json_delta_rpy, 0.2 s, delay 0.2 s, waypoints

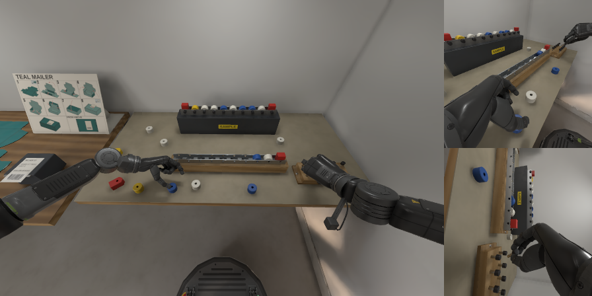R 420 -324 115, 61 -38 -69, 64 75 15, 5, tips 16 35 124, 24 56 125, 6 55 125, -10 43 56, -22 42 51. L 415 179 65, -32 -56 -76, -82 56 -8, 35, tips 15 -12 124, 15 -81 125, 7 -43 74, -10 -40 66, -22 -39 60. Base. Head 0 45. Camera 91 0 585, 68 0 -73, 0 -100 0

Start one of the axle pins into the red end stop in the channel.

{"right": {"position": {"x": -0.2, "y": 44.4, "z": -21.0}, "rotation": {"roll": -22.0, "pitch": -9.2, "yaw": 23.0}, "grip": 0.00, "thumb": {"thumb_x": 0.5, "thumb_y": 17.0, "thumb_z": -6.0}, "index": {"index_x": -2.4, "index_y": -9.3, "index_z": -4.2}, "middle": {"middle_x": 0.3, "middle_y": -7.5, "middle_z": -4.3}, "ring": {"ring_x": -0.1, "ring_y": 0.3, "ring_z": -0.2}, "little": {"little_x": 0.4, "little_y": 0.0, "little_z": 0.1}}, "left": {"position": {"x": -6.4, "y": 28.4, "z": -23.0}, "rotation": {"roll": -4.2, "pitch": 8.1, "yaw": 3.0}, "grip": 0.37, "thumb": {"thumb_x": 0.1, "thumb_y": -0.1, "thumb_z": 0.0}, "index": {"index_x": 0.0, "index_y": -0.2, "index_z": 0.0}, "middle": {"middle_x": 0.0, "middle_y": 0.0, "middle_z": 0.1}, "ring": {"ring_x": 0.0, "ring_y": 0.0, "ring_z": 0.1}, "little": {"little_x": 0.0, "little_y": -0.1, "little_z": 0.1}}, "base": {"forward": -0.4, "left": 0.5, "turn_left": 0.0}, "head": {"pan": -0.2, "tilt": -0.3}}
